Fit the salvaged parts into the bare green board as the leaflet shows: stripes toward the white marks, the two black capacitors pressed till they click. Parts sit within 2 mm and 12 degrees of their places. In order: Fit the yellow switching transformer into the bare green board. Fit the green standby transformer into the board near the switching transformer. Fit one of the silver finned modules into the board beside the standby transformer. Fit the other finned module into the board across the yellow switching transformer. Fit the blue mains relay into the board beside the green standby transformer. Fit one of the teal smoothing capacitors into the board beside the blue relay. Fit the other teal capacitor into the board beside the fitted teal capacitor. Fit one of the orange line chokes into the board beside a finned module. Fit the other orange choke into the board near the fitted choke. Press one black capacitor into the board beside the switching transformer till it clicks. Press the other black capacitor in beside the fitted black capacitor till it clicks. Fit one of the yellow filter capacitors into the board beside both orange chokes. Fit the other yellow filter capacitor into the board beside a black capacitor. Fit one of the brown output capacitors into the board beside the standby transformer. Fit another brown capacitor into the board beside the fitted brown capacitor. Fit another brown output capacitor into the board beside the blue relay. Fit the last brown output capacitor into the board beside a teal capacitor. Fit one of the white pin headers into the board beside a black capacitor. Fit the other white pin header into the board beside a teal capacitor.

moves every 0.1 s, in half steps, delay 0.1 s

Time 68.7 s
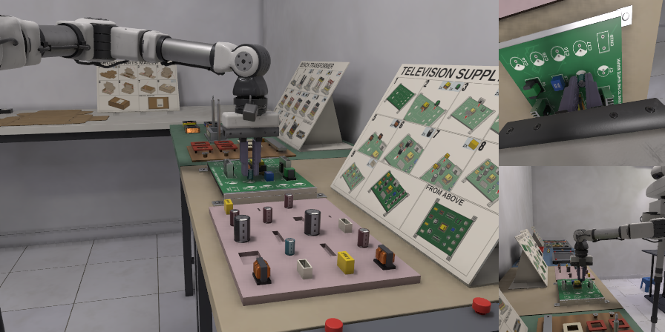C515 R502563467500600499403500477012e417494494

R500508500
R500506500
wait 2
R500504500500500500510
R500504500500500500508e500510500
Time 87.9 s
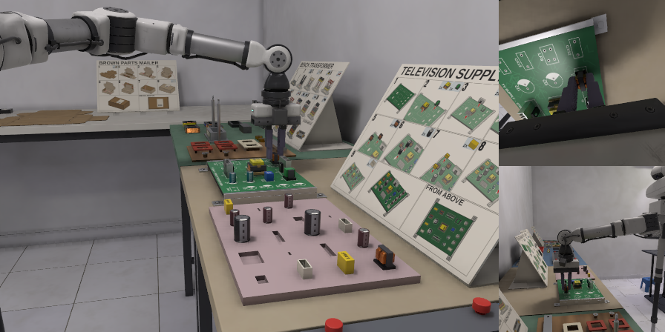C515 R517560501502600500597498522016e428489490

R500508502
R500510500
R500508500
R500506500
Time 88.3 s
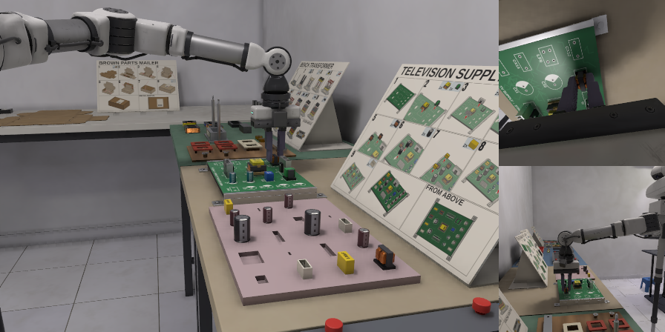C515 R517562501502600500597498523016e428490490

hold
hold
R500502500500500500510
R500502500500500500509
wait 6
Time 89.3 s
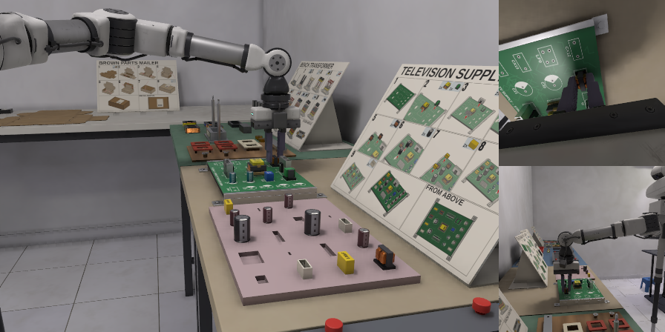C515 R517562501502600500597498522025e428490490

hold
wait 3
R500488500
R501474496
R506462485
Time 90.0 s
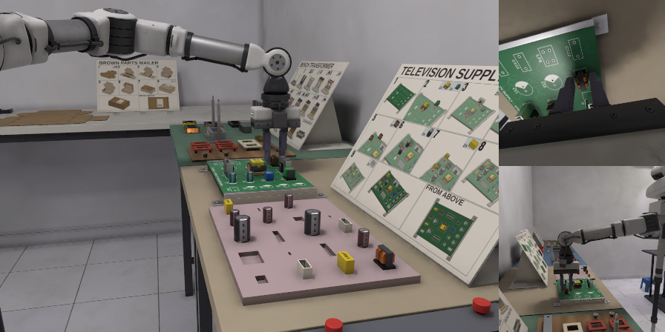C515 R517560501502600500597498522025e428489490

R510462467500500500505
R517472436e508486494
R521488408
R528496385
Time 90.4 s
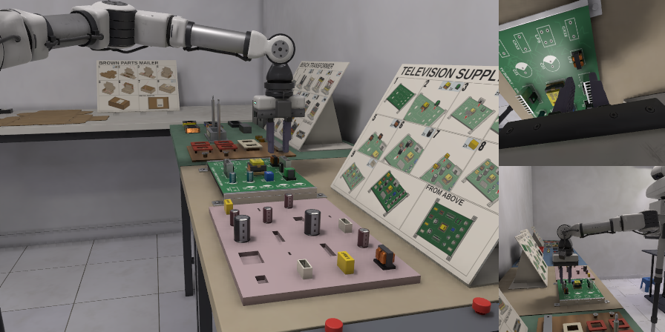C515 R521555486502600500597498522030e430485489

R530500376500500500500
R532500370
R532500370
R532500370
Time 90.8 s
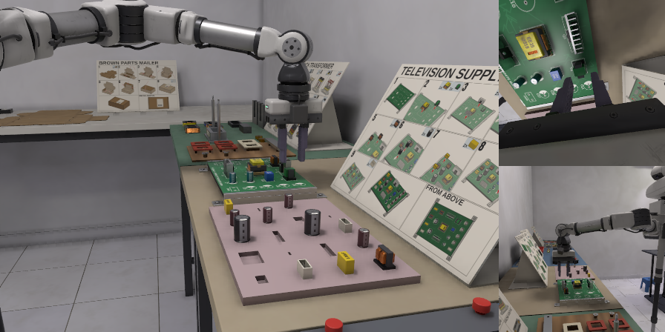C515 R527555461502600500597498522030e439483484

R532500370
R530500369
R530500369
R530500369
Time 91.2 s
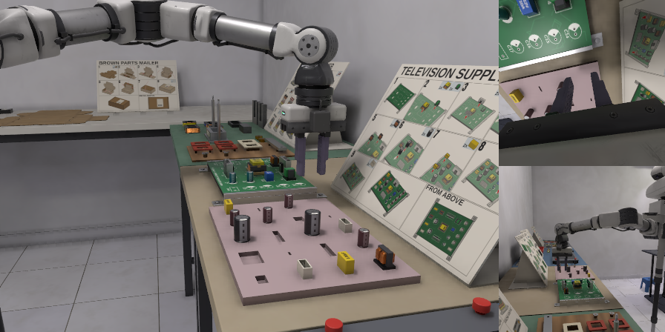C515 R532555438501600500597499522030e452483475

R532500370
R532500370
R531500372
R529500373
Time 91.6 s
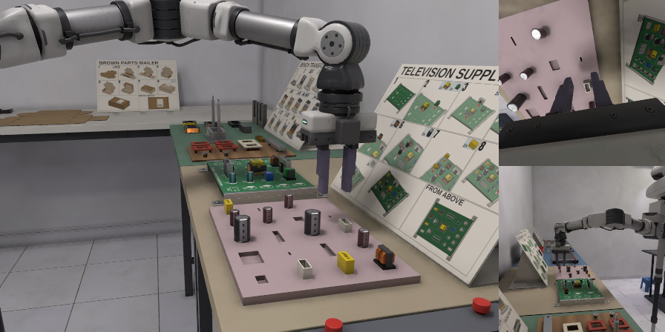C515 R540555408501600500597499522030e465483461

R529500375
R526502385
R525502401
R518504422
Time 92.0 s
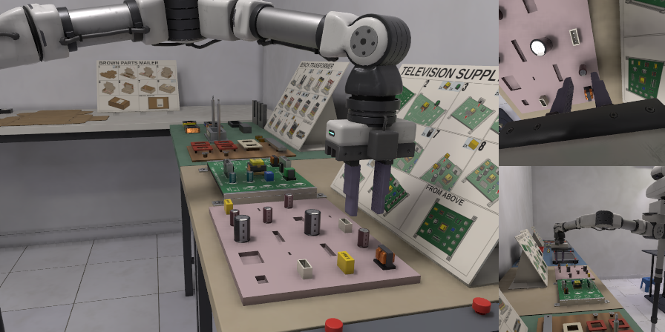C515 R544555388501600499597499523030e476485445

R514508440
R509520461
R505530477
R502528490
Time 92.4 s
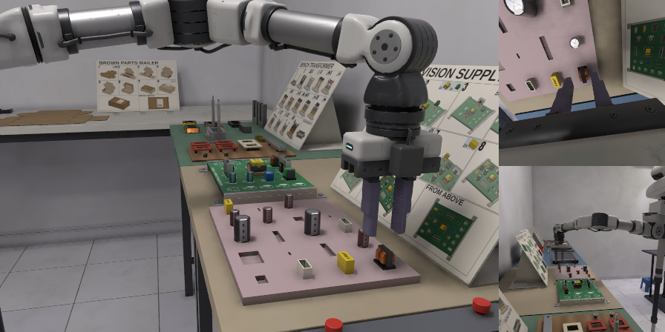C515 R546558379501600499597499522030e479487438

R501518496
hold
R500502500500500502500
hold
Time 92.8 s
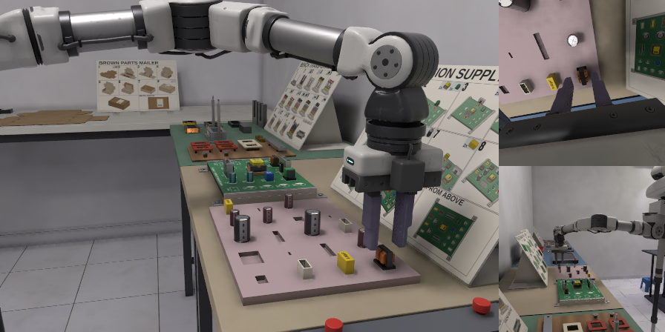C515 R547561379500600499597500523030e479489437

hold
hold
R500504500498500498500
R502510498
R502516498
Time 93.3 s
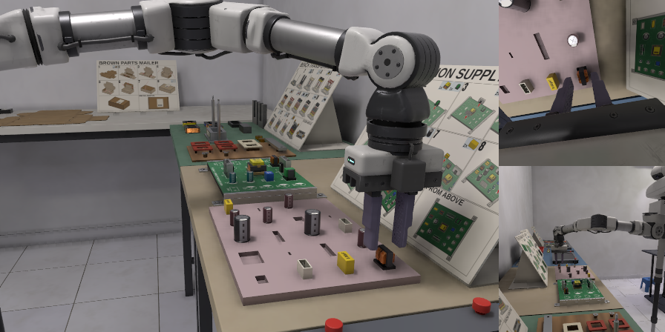C515 R547561379501600498597499522030e479489438

R502520498
R500518500
R500512500
R500506500
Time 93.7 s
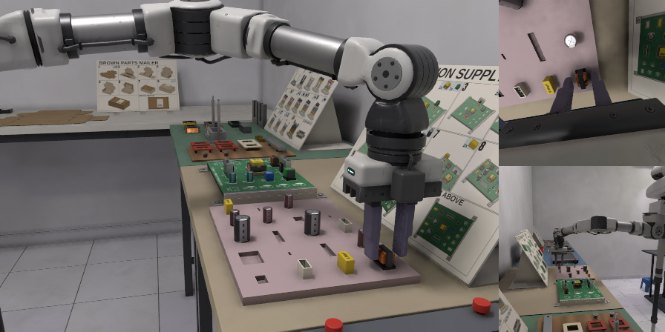C515 R547565379501600498597499523030e480491437

hold
hold
R500500500500500500470
hold
hold
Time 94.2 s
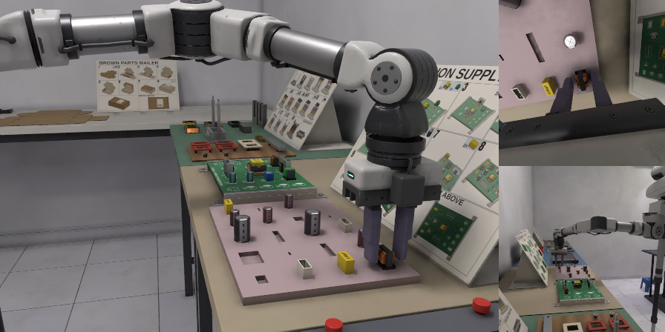C515 R547565379501600498597499523030e480491437

hold
hold
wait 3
R500488500
R500472500e497494505
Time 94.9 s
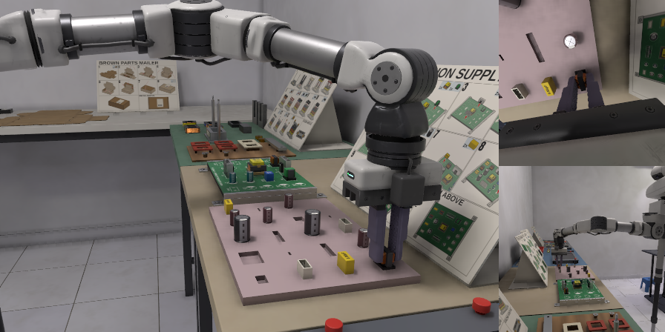C515 R547565379501600498597499523016e480491437

R499448504
R498434510500504500500
R494440527500516500500
R485460550500530500500
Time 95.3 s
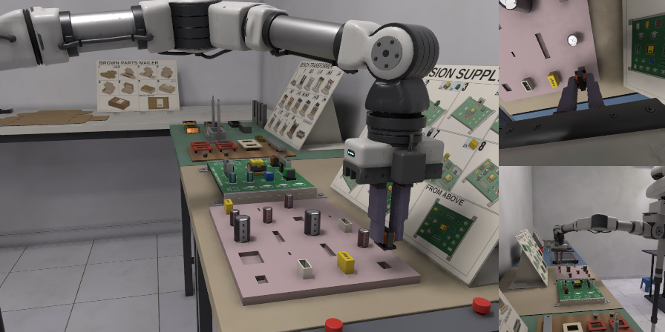C515 R547554380502600498598499521016e478486440

R475482582500550500500
R468492605500566500500
R462498623500580502500
R458500628500586502500
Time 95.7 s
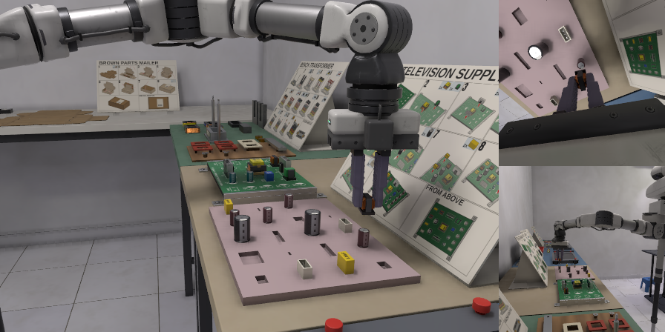C515 R541551397502600498599498484016e469484456

R458500630500590500500
R458500630500590500500
R458500630502592500500
R458500630502592500500e422516570
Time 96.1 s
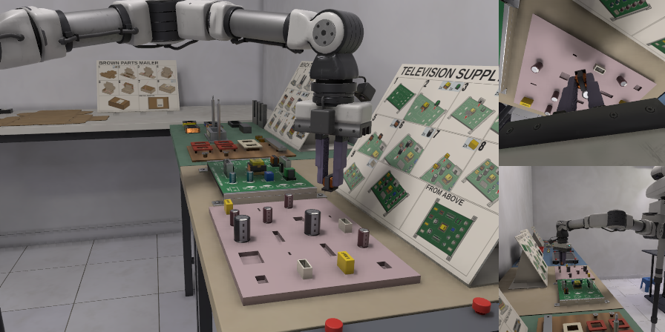C515 R533551423502600498571497429016e454485473

R458500630500592500500
R458500632500590500500
R458500630502590500500
R458500630502592500500
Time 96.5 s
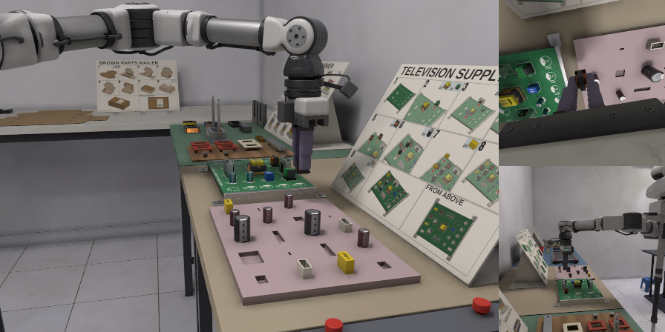C515 R524551449502600498516498401016e438488485

R458500630502592502500
R458502632500592500500
R458502630500592500500
R458502628500590500500
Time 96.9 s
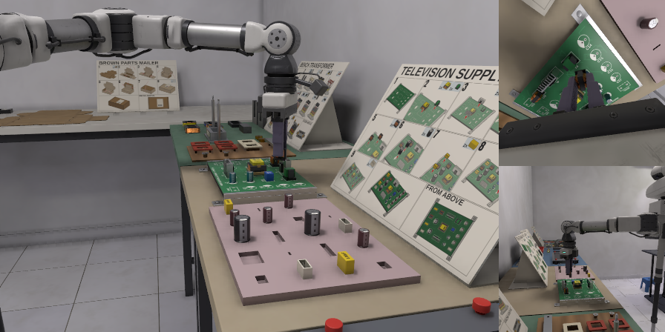C515 R515551475502600499454500411016e425490492

R460500620502586500500
R464500613502582500500e462516512
R470500596500572500500
R476504577500558500500
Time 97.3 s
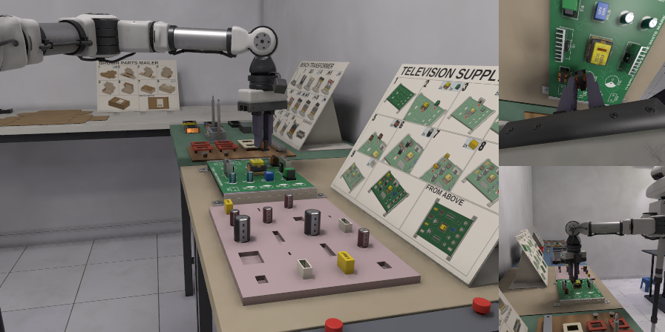C515 R508551499502600499413501451016e417493494

R482516553502542500500
R488528536502528500500
R494538519500516500500
R496540507
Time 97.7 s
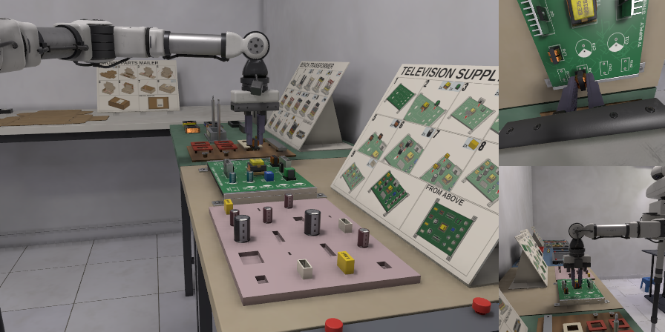C515 R504555509502600500403502476016e415495495

R500530500500502500500
R500518500
hold
hold
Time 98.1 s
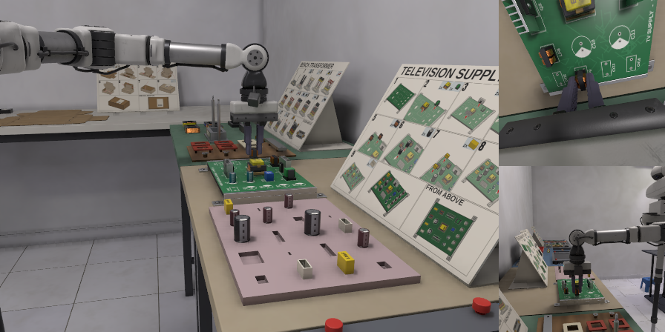C515 R504560510502600499403502478016e415498495

hold
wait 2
R500502500
R500504500502502500500
R500506500
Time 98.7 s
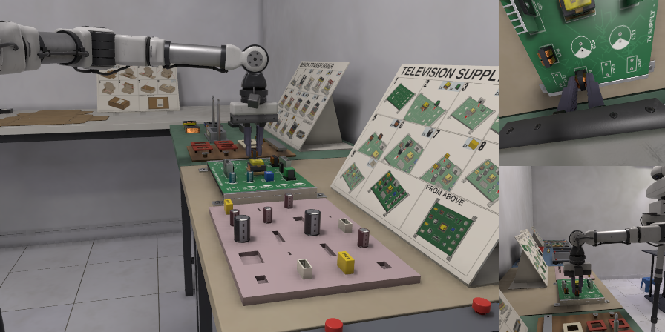C515 R504561510502600500402502478016e415498495

R500508500
R500508500
R500510500
hold
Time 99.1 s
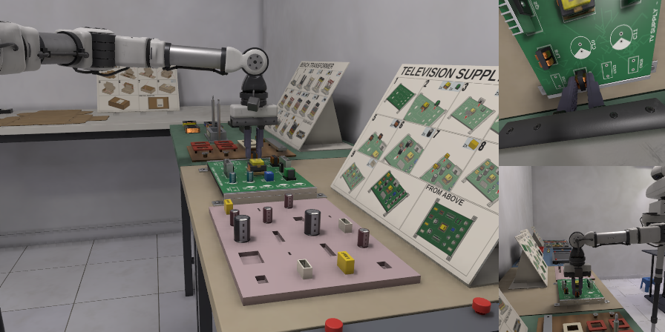C515 R504562510502600500402502478016e415498495

hold
R500502500500500500510
R500502500500500500509
hold
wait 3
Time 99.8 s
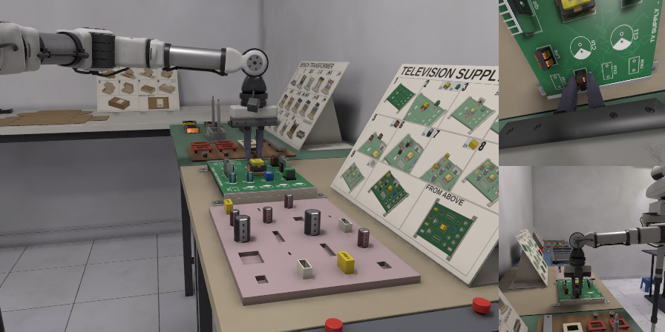C515 R504562510502600500402502478024e415499495

hold
hold
R500488500
R500476498
R501464488
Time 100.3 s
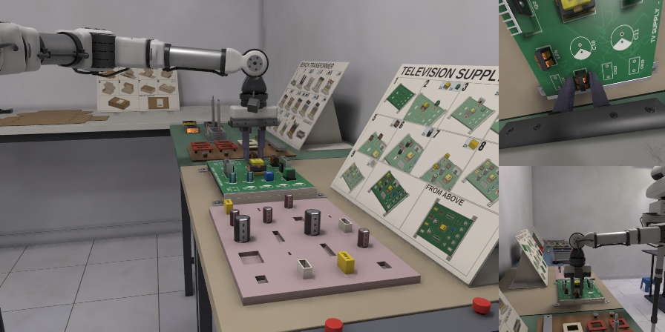C515 R504560510502600500402502478025e415497495

R498460471500500500513
R497470442
R496484417
R495496394
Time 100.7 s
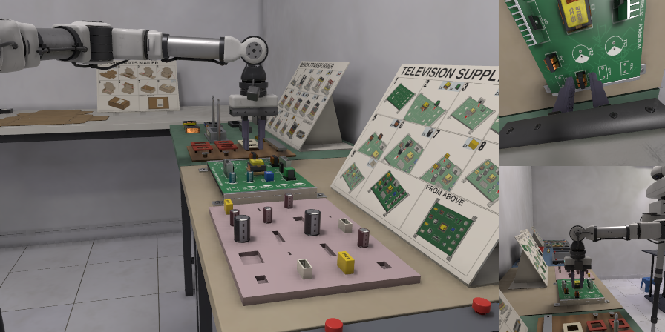C515 R504555502502600500402502478033e413494495

R497498380
R494498373
R495498372498500500500
R495498372
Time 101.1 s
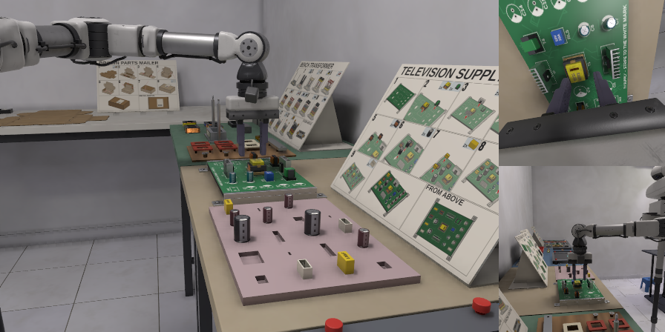C515 R503555478501600500402501478038e415492495

R495500372
R495500372
R494500373e551502485
R495498372e555502482
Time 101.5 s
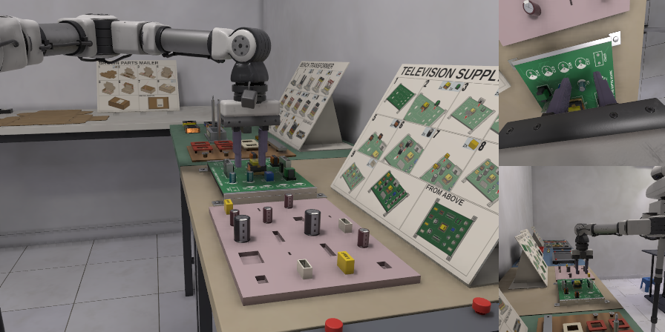C515 R501555452501600500402501478038e423491492

R493500371e563504477
R493500371e568500472
R494498373498498500500
R494500382
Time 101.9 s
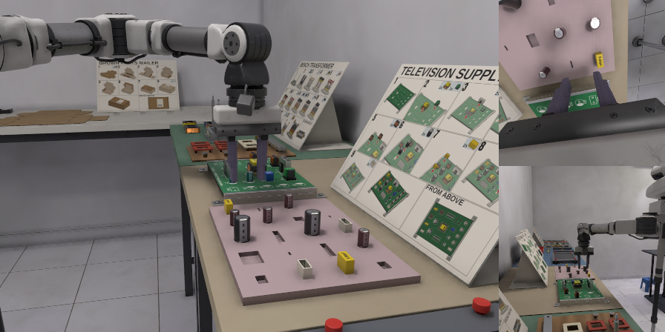C515 R500555426501600500402501478038e436491487

R494500390
R497502407
R497504423
R496510446
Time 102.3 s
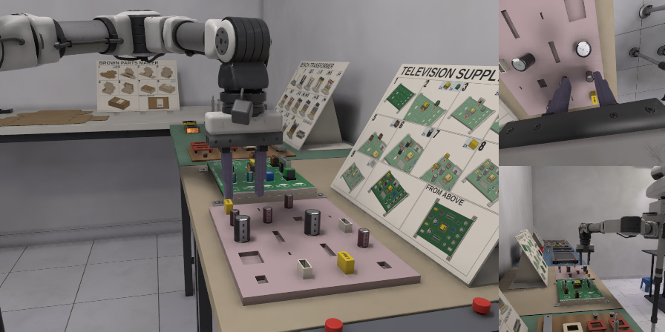C515 R499555406501600499403500477038e449491479

R496516462
R499516479
R500508490
R500502498
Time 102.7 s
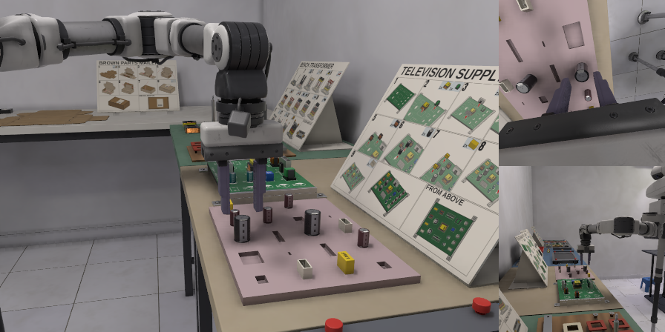C515 R499558399501600499403500477038e453492476

hold
hold
R500500500
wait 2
R500508500
R500516500
R500524500
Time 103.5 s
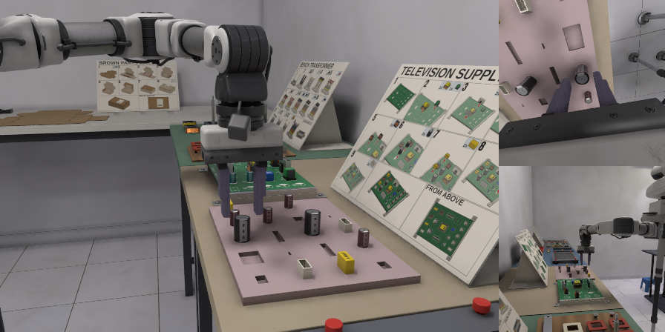C515 R499559399501600499403500477038e453493476

R500528500502500500500
R498524500
R500516500
R500508500
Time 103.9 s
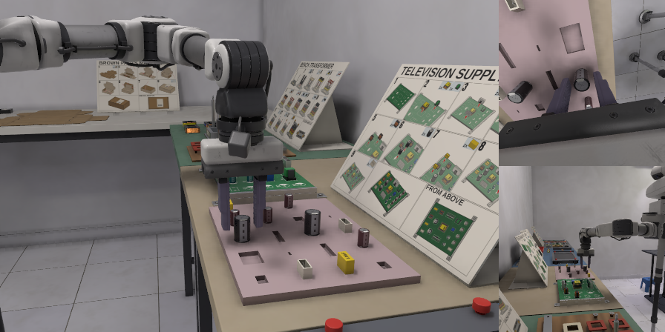C515 R499564399500600500403500477038e454494476

hold
hold
R500500500500500500462
hold
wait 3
